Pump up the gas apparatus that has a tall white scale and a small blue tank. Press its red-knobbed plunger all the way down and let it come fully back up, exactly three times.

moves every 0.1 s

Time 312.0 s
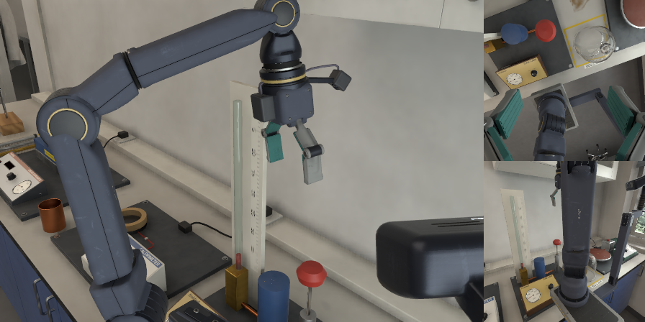C525 R521572398514599495543490410096e448546381

R500500500500500500460
R502504502500499499460
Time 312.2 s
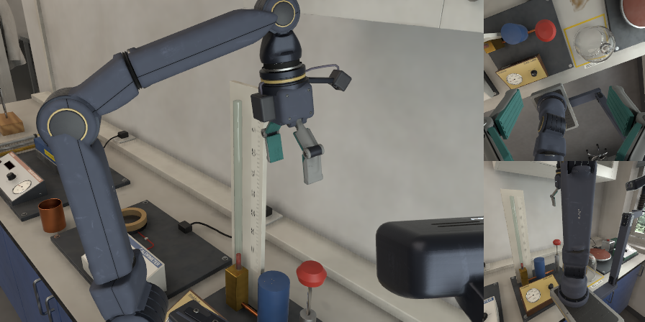C525 R522573398514599495543490410096e448546381

R504510504501497498460
R506517507502495497500
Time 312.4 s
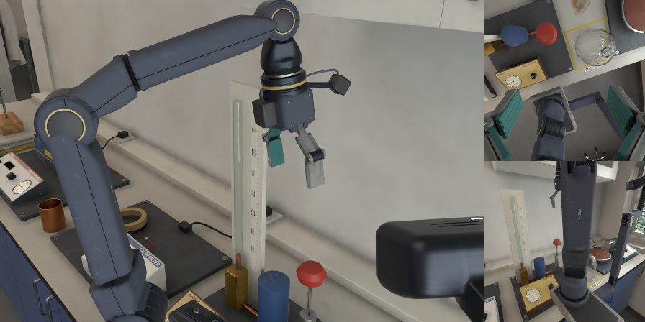C525 R522575399515599496545489411096e447546381

R508522509503494496500
R509524510503493496460
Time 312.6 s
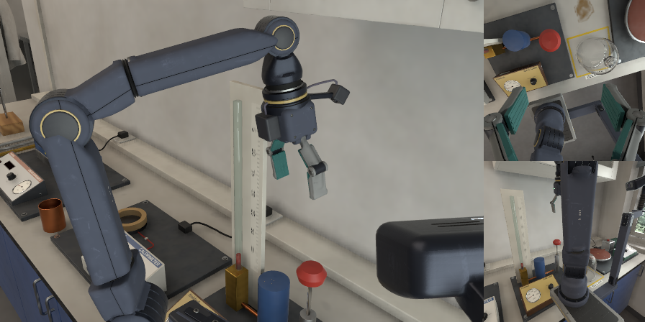C525 R524579401518598499548490413086e446546381

R510524510502493496460
R510524510502493496460
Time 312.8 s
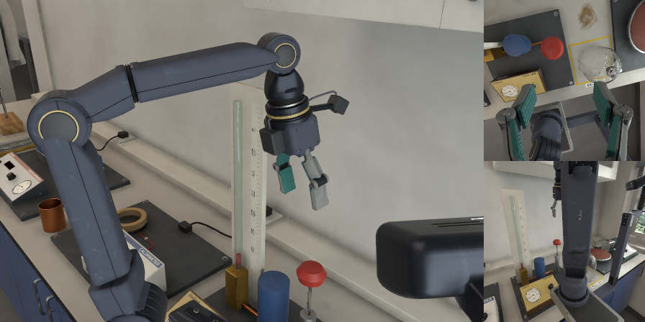C525 R526585403521598501553490416068e445546380

R510525510503493495460
R509524510503493495460
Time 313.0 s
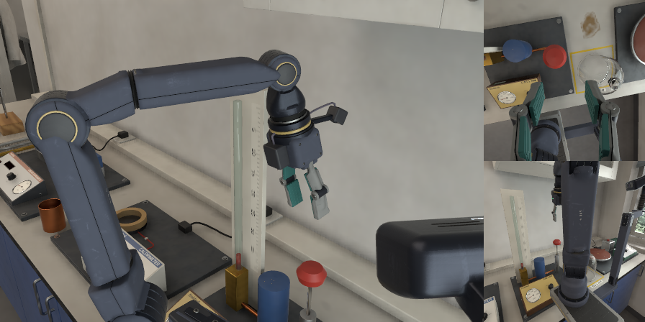C525 R529592406525597505558489419045e445547380

R509524510503493495460
R510525510503493496460
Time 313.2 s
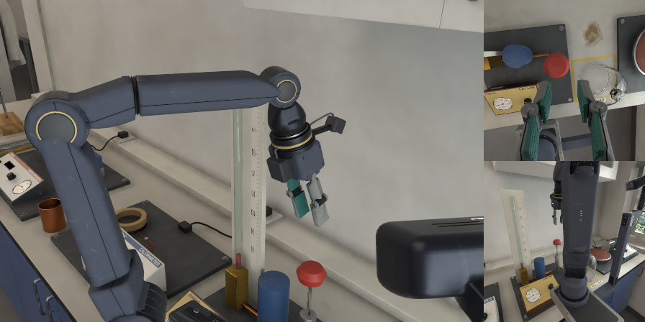C525 R531597408528596509562489422027e444547380

R510524510503493496500
R508521508502494496500
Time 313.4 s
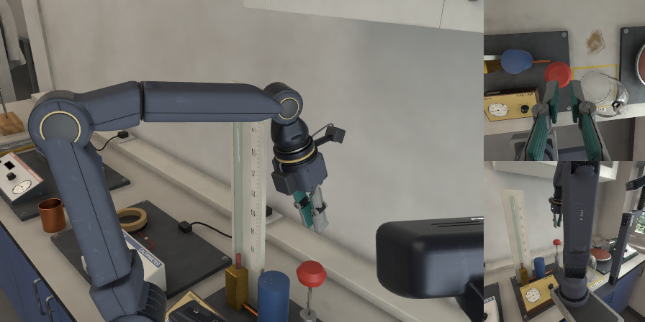C525 R533603410530595512565489425009e446546380

R506516506502495497500
R504510504502497498500
